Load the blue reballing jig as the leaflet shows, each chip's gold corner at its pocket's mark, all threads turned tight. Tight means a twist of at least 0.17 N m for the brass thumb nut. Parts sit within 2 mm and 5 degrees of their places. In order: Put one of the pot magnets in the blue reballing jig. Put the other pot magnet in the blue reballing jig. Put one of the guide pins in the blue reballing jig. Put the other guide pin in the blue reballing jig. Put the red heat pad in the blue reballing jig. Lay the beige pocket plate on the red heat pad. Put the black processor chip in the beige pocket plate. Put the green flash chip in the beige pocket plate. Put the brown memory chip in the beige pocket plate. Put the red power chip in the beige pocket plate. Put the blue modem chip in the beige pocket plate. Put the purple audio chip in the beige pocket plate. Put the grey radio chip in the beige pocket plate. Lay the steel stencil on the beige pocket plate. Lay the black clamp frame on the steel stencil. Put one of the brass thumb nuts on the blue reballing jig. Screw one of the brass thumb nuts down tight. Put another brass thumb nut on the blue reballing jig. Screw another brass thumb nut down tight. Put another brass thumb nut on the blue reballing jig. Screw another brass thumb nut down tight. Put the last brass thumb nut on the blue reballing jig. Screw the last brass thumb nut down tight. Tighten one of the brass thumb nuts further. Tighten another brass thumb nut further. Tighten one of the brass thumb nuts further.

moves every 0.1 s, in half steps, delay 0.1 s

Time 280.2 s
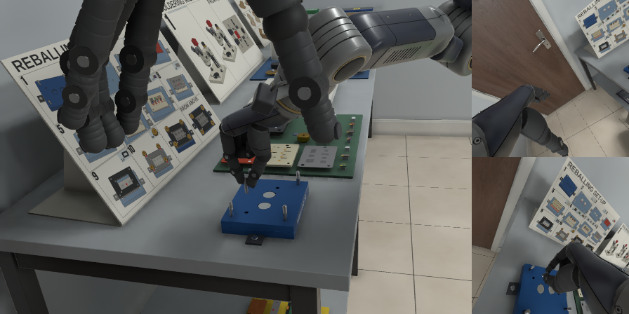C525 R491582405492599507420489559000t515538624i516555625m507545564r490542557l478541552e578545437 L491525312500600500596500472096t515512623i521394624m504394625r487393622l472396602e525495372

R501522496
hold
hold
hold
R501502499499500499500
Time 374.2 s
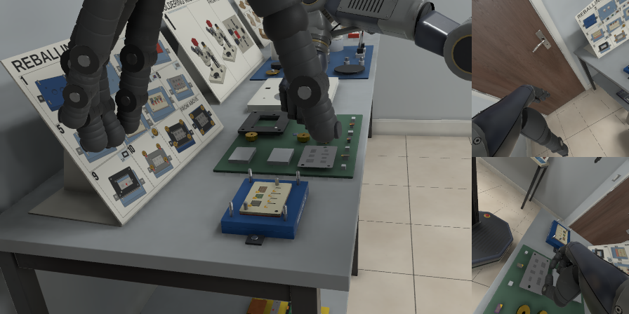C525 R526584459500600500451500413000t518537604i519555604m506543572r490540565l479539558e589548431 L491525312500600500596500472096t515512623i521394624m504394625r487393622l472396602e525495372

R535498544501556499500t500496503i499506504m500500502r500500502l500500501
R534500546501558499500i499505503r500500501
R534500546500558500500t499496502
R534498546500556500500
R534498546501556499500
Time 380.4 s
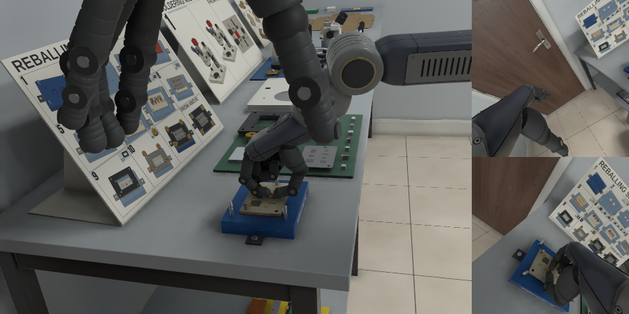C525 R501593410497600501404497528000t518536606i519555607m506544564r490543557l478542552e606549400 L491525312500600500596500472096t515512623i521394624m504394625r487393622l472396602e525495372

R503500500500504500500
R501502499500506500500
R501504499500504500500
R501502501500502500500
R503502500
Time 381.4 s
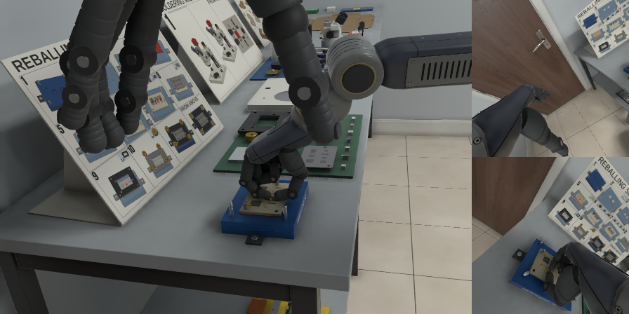C525 R501594410498600501405497531000t518536606i519555607m506544564r490543557l478542552e606549400 L491525312500600500596500472096t515512623i521394624m504394625r487393622l472396602e525495372

Rt500502499i500499500
Rt500500501i500499500
Rt500498500i500502500
Rt500497500i500503500
Rt500496500i499504500
hold
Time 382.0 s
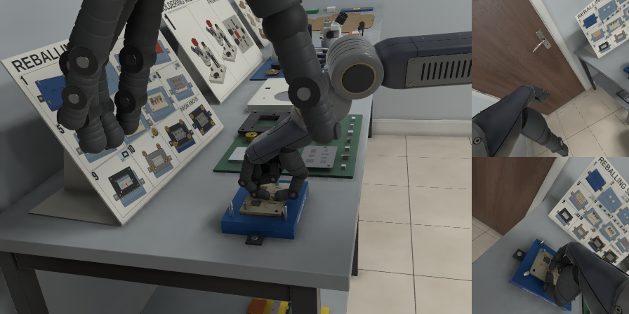C525 R501594410498600501405497531002t518534606i519557607m506544564r490543557l478542552e606549400 L491525312500600500596500472096t515512623i521394624m504394625r487393622l472396602e525495372

Ri500501500
hold
Rt500498501
R503498500
R503494500
R501492499t500499500
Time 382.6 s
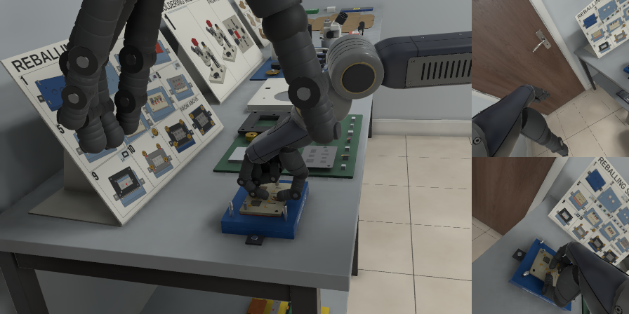C525 R501594410498600501405497531006t518531607i519559607m506544564r490543557l478542552e606549400 L491525312500600500596500472096t515512623i521394624m504394625r487393622l472396602e525495372

R500494500
R501496501
hold
hold
hold
R501484499t501501500
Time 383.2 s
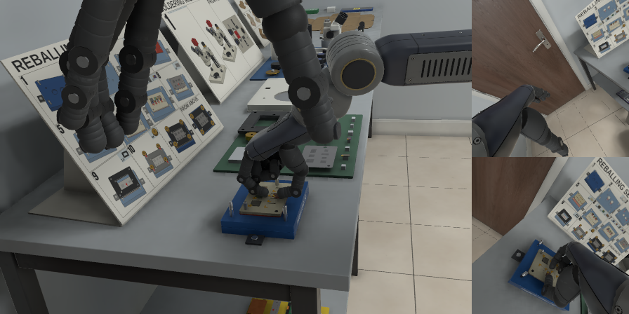C525 R501593410498600501405497531006t517531607i519559607m506544564r490543557l478542552e606549400 L491525312500600500596500472096t515512623i521394624m504394625r487393622l472396602e525495372

R501468499
R503458500i499501500m500500501r500500501l500500501
R503458500t499502500i499502500m500499505r500500503
R503474500m500500506r500500504l501497503
R501490499i500501500m500500506r500498506l500499503
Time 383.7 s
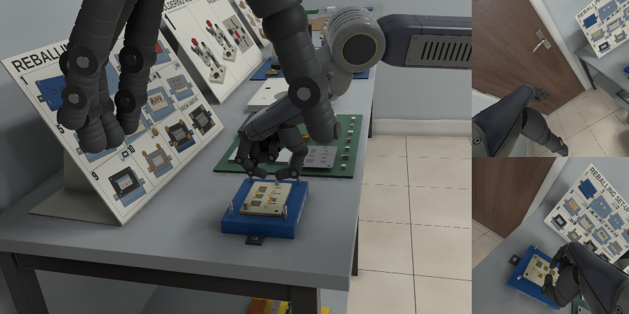C525 R501584410497600501405497531004t518533607i518560608m506544568r490543560l478541553e605549403 L491525312500600500596500472096t515512623i521394624m504394625r487393622l472396602e525495372

Rm500500502r500499504
Rm500500502l500500502
R501500501i500500501m500500502r500500502
Rt512505502i499506505m500500505r500499503l500500502
Rt534520499i498536511m498510534r499498517l501498507
Rt545538489i503566500m496553553r496524549l497506531
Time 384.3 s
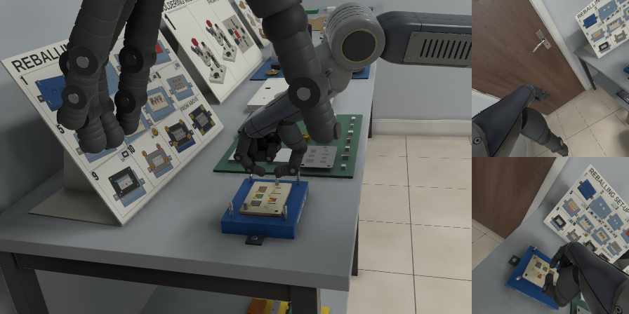C525 R501584410498600501405497531004t519534607i518562609m506544573r490541565l478540557e604549403 L491525312500600500596500472096t515512623i521394624m504394625r487393622l472396602e525495372

Rt536550475i507567488m498598532r493576548l488542546
Rt509552467i508543483m500599496r493598519l477575527
Rt493538473i507517489r496578488l482572501
Rt492520484i504507494m501513491l496545483
Rt497503499i499493507m500493506r500510492l501511492
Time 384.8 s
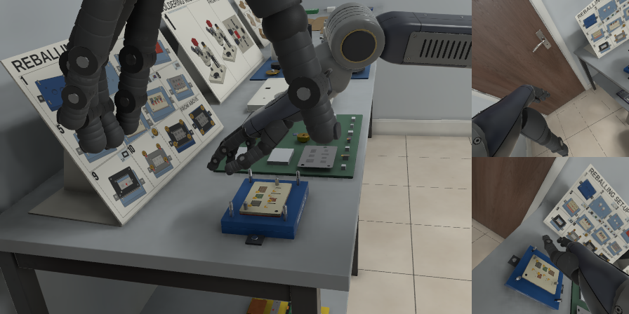C525 R501584410498600501405497531029t561600575i525638602m504650605r483636606l458612595e604549403 L491525312500600500596500472096t515512623i521394624m504394625r487393622l472396602e525495372

Rt498485510i491463523m499455521r501481512l502498501
Rt489470516i491430527m500413501r503433515l506461514
Rt476458509i495422515m502408464r506405483l515428495
Rt468456497i500442501m503441453r506425450l516430468
Rt476470493i501472496l506459461
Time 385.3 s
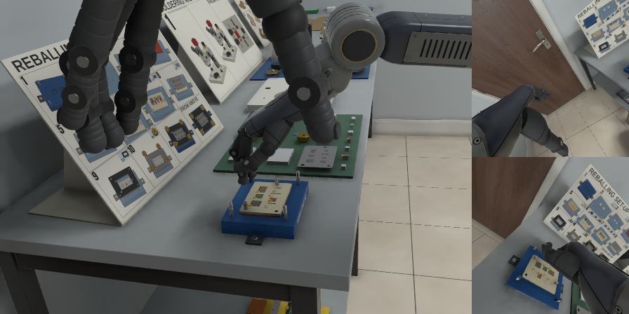C525 R501584410498600501405497531000t542570588i517566629m505551598r488556606l473562598e604549403 L491525312500600500596500472096t515512623i521394624m504394625r487393622l472396602e525495372

Rt486483495i500496499
Rt493496497i500498499m500499494l504500490
R504500501t497498499m500500495r500500498
R509504511500500497500t498498499i500497499l501501496
R513508518498500496500
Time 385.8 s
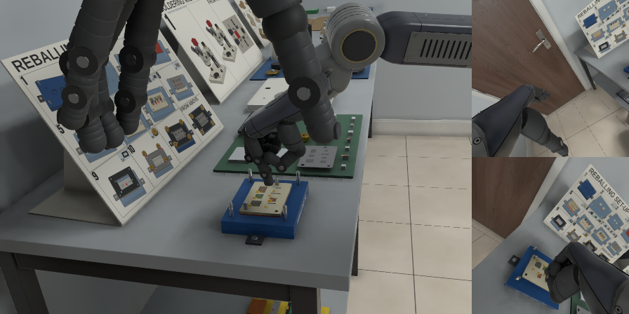C525 R501584411498600501405498531000t523545581i518548624m506543575r490540567l478538561e605549403 L491525312500600500596500472096t515512623i521394624m504394625r487393622l472396602e525495372

R510518515l500500499
R504526504499500499500t499500500
R503520500
hold
hold
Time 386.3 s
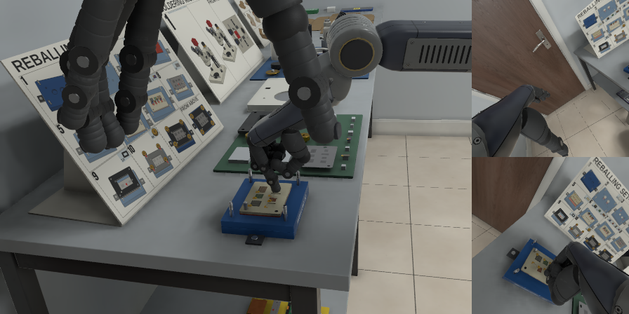C525 R503589413500600500405500531000t521544580i518547624m506544574r490540566l478539560e606549401 L491525312500600500596500472096t515512623i521394624m504394625r487393622l472396602e525495372

hold
R501502499
R501504499
hold
hold
R500500497
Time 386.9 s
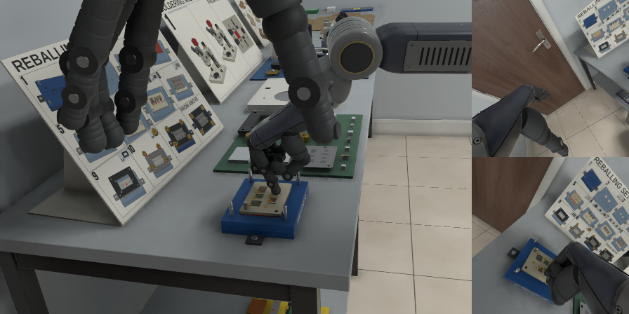C525 R503590413500600500405500531000t521544580i518547624m506544574r490540566l478539560e606549401 L491525312500600500596500472096t515512623i521394624m504394625r487393622l472396602e525495372

R500500494
R500500492
R500500492
hold
R501498499
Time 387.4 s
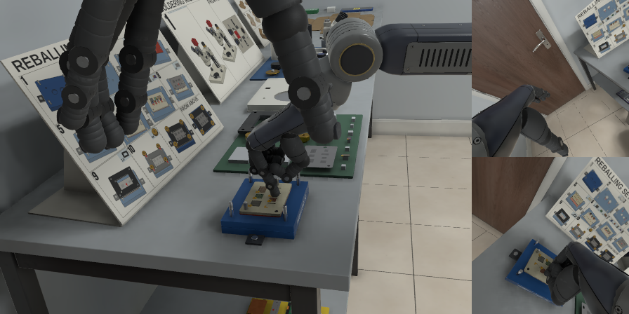C525 R502590411500600500405500531000t521544580i518547624m506544574r490540566l478539560e605549401 L491525312500600500596500472096t515512623i521394624m504394625r487393622l472396602e525495372

R501492499
R501486499
R503482500e496502499
R503480500e496502499
R506482508
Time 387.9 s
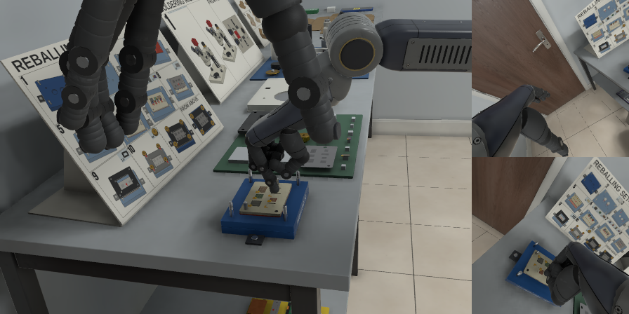C525 R502588411500600500405500531000t521544580i518547624m506544574r490540566l478539560e605549402 L491525312500600500596500472096t515512623i521394624m504394625r487393622l472396602e525495372

R506488517
R505494513
hold
hold
hold
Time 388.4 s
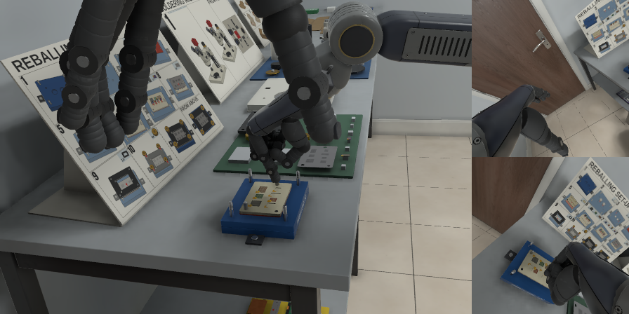C525 R503585414500600500405500531000t521544580i518547624m506544574r490540566l478539560e605549401 L491525312500600500596500472096t515512623i521394624m504394625r487393622l472396602e525495372

hold
Rt500501507i499510503
Rt498493527i497529505
Rt496470542i497546502
Rt495447535i499547497l501500500
Rt496453518i500533495
Rt498470501
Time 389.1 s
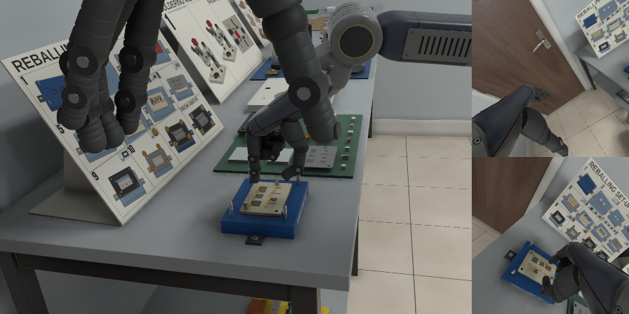C525 R503585414500600500405500531046t516507625i515593627m506544574r490540566l478539560e605549401 L491525312500600500596500472096t515512623i521394624m504394625r487393622l472396602e525495372

Rt499489497
hold
hold
hold
R506496517500512500500t500513502i500493502
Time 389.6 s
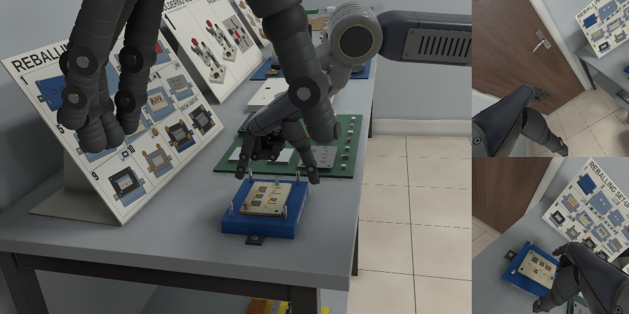C525 R503585414500600500405500531071t515488623i515605624m506544574r490540566l479539560e605549401 L491525312500600500596500472096t515512623i521394624m504394625r487393622l472396602e525495372

R510494536500524500500t500517499i500489501
R511494546501528501500t500517495i500489501
R513498551501530501500t500513489i500488495
R513498551500532500500t501511485i500488489
R512498549500532500500t501512488i501487483
